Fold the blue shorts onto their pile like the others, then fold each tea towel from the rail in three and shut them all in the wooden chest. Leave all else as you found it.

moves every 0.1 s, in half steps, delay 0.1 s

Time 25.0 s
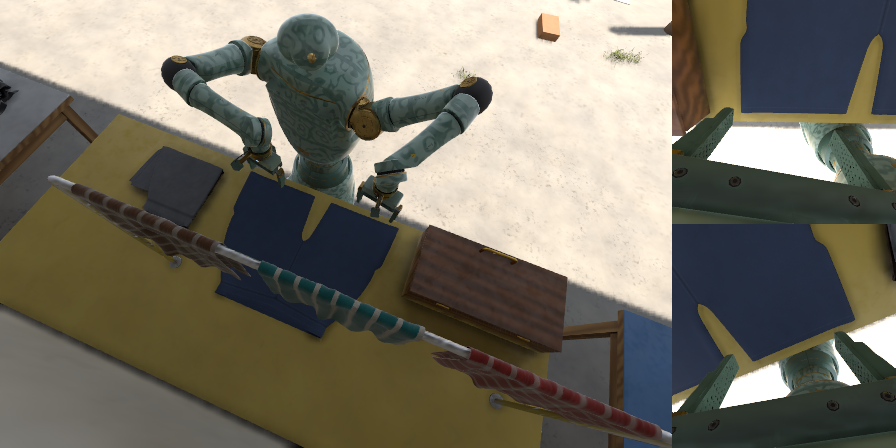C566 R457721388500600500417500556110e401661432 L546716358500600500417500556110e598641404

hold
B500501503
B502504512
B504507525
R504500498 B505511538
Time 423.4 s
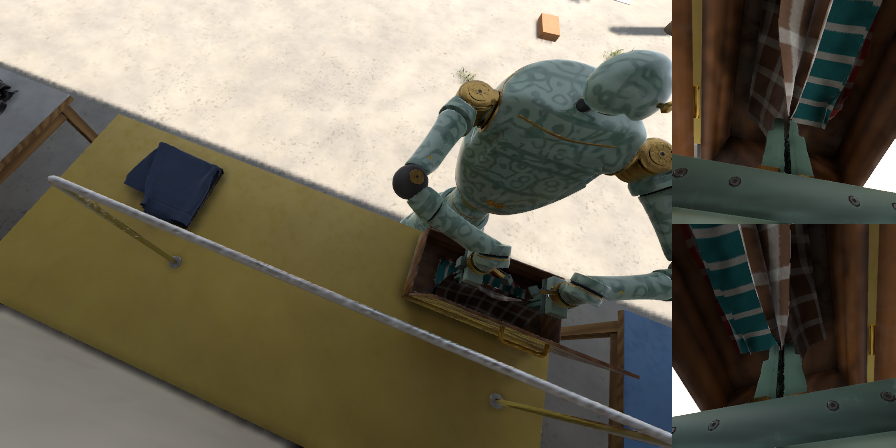C566 R616740311499600497464497407003e561669356 L672738290499600498535502593003e744677301

R510524528 L510526528504500498500
R510526528 L510528526
R510528526 L510530526
R509528525 L510530526
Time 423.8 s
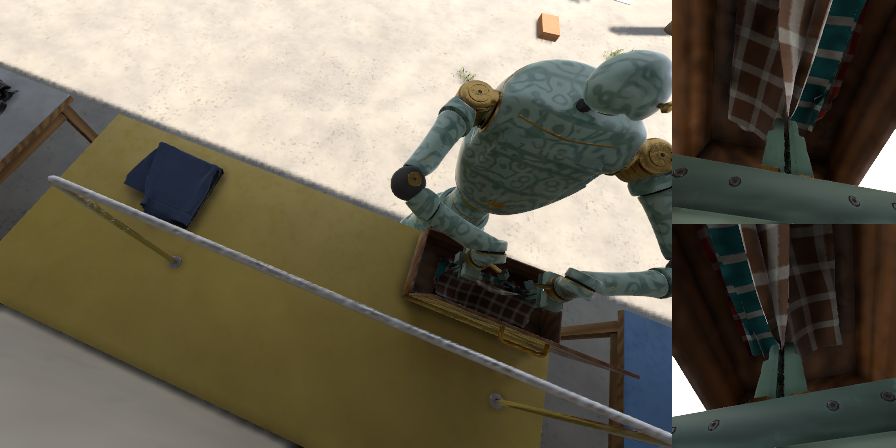C566 R618745317500600499464500407003e561672357 L675744296500600500536500593003e746680302

R508528523 L511530524
R508530523 L510530522
R509530520 L508530523
R508528518 L506528519
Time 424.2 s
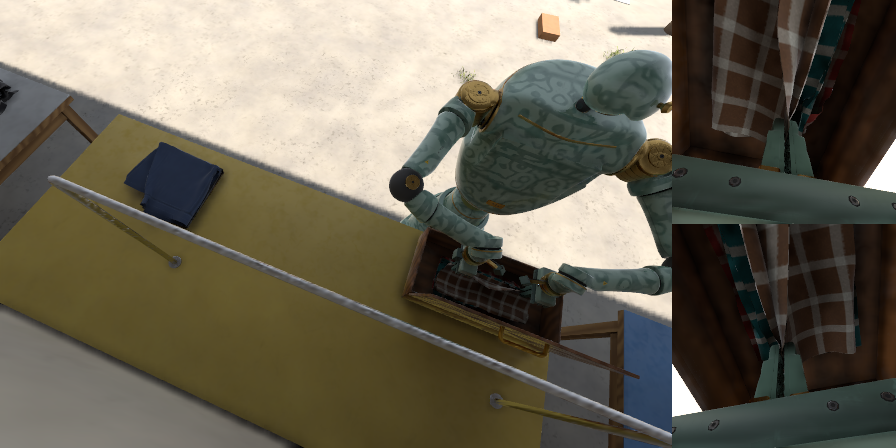C566 R620751322500600499464499407003e561676358 L676750301500600500536500593003e748684304

R506522515 L507526516
R503518512 L506520513
R503512507 L504512509
R502506504 L502504504
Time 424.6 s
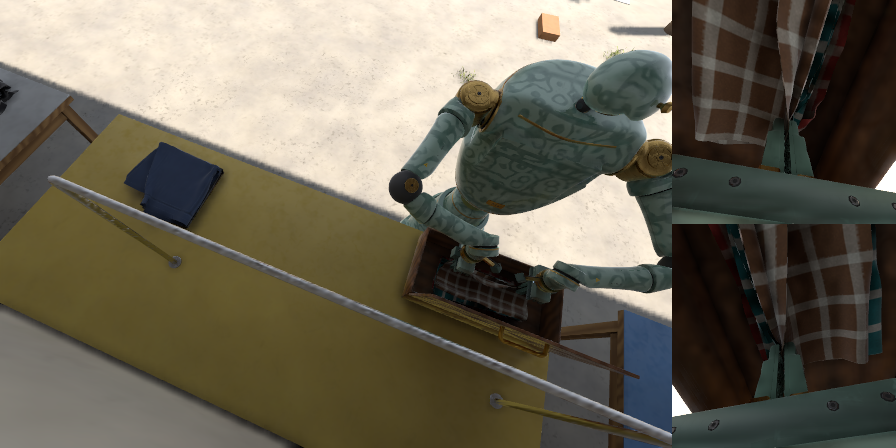C566 R621757325500600500464500407003e561680358 L678756304500600500536500593003e749687306

L501502502
hold
hold
L501500502498500501500
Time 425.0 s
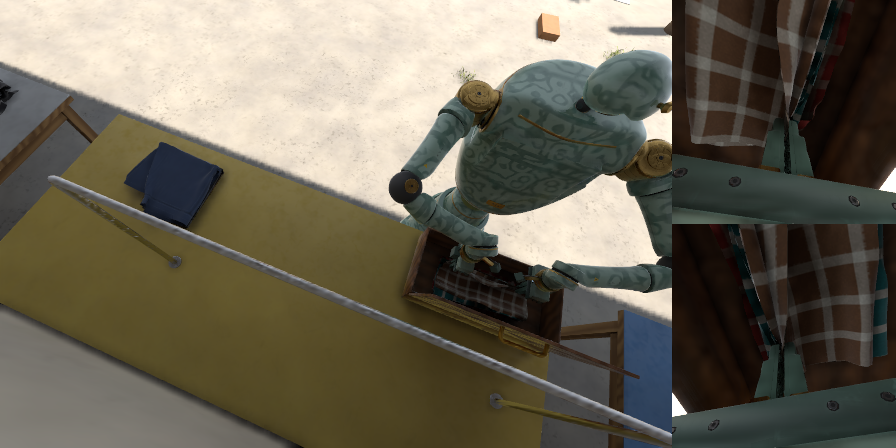C566 R621758325500600500464500407003e561680358 L678757305500600500536500593003e749687306

R501500502498500501500 L501500502496500502500
R501502502496500502500 L501500502496500502500
R502502504496500502506 L502502504496500502510
R501500506 L502502505498500501507
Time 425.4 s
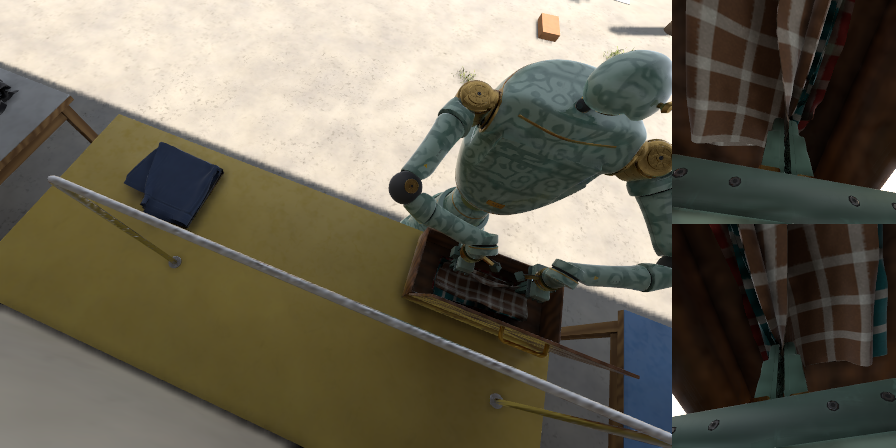C566 R621758326499600498464498407003e561681358 L678757305499600498536502593003e750688306

R501498508498500501516 L503500507500500500514
R503498512500500500500 L503498512
R506500513502500499511 L504498514502500499522
R506500513 L505498511
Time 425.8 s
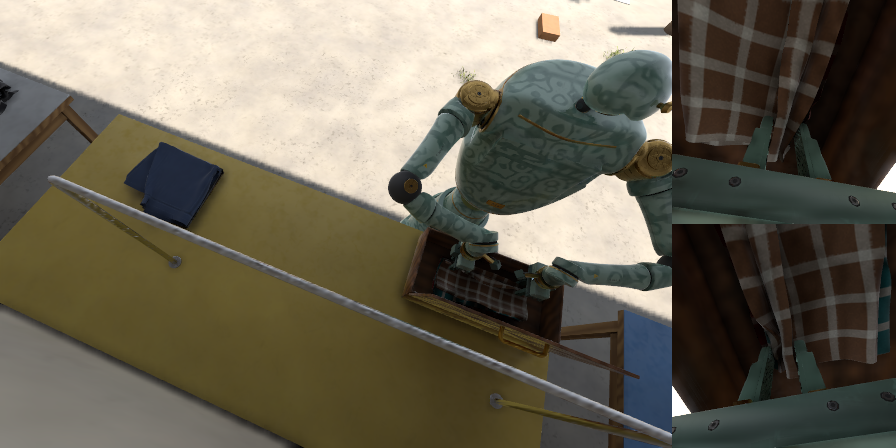C566 R622758327499600497464497407025e561681359 L679757306499600498536502593026e750688307

R505498511504500498508 L504498509502500499508
R503494512 L504496509502500499500
R502492510 L504494509504500498500
R502494505502500499500 L502494505
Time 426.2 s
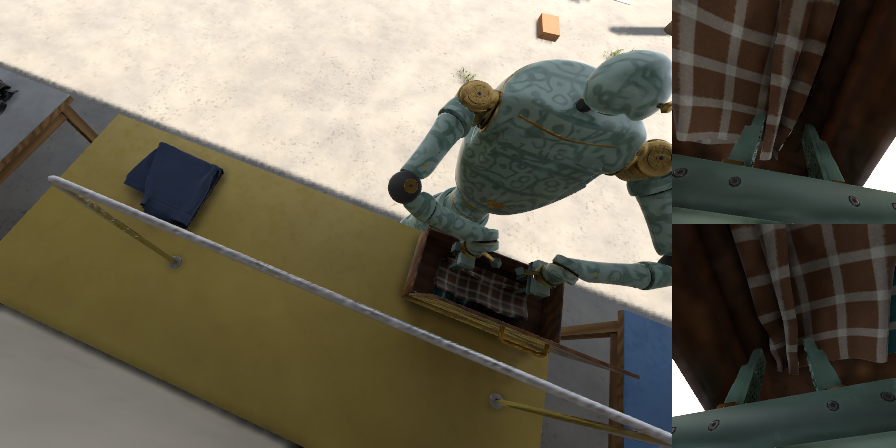C566 R623758329500600499464499407044e561680359 L679757308499600499536501593043e751688307

hold
hold
R501500502
hold
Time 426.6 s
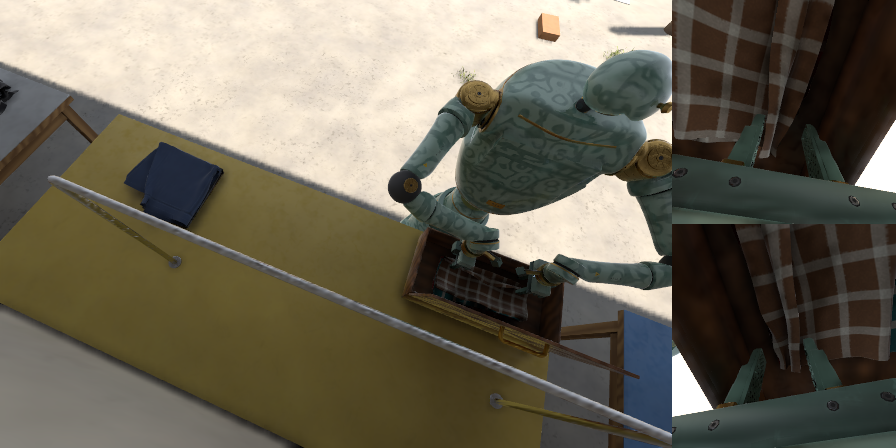C566 R623757330500600500464500407044e561680359 L680756309500600500536500593043e751687307

hold
hold
R502500504500500500493 L501500506500500500494
R503502507500500500486 L501500508500500500487
R504502509 L504498509
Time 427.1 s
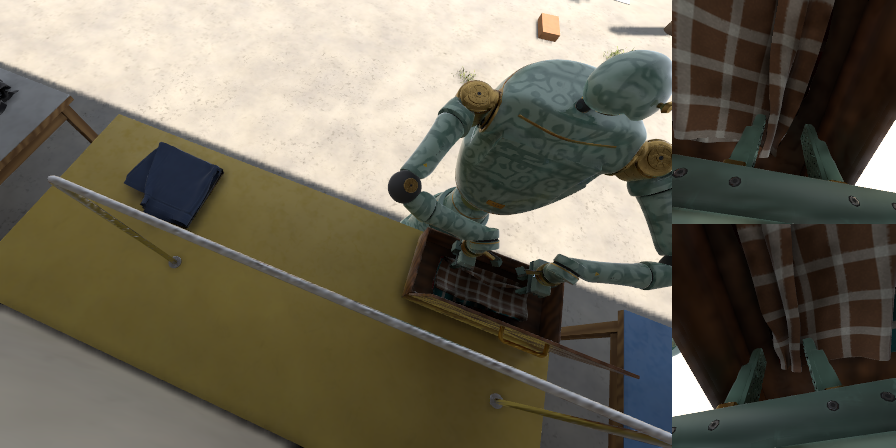C566 R623757330500600500464500407037e561680359 L680756309500600500536500593037e751687307

R501500508500500500494 L503498507500500500494
R501500508 L503498507
R501498508500500500495 L503498507500500500494
R503496507 L503496507
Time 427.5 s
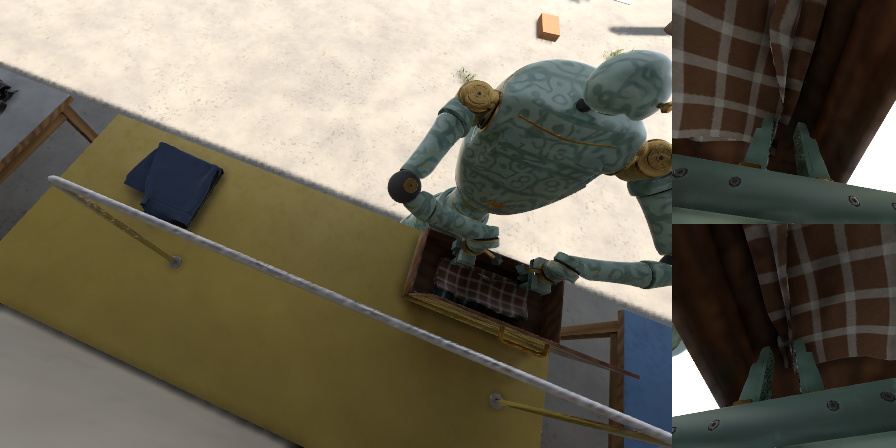C566 R624757332500600500464500407024e561680359 L680756311500600500536500593024e751687307

R503494507 L501494506
L500494504
hold
hold
